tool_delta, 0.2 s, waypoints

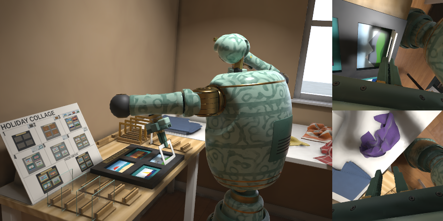R 411 299 1794, 0 100 -1, 50 -1 -87, 26. L 24 516 1408, 37 90 -20, 83 -43 -36, 2. Base. Camera 605, 1 24 97, 100 -6 0

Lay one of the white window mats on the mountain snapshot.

R500500500 L497500503500504500524 B500500500
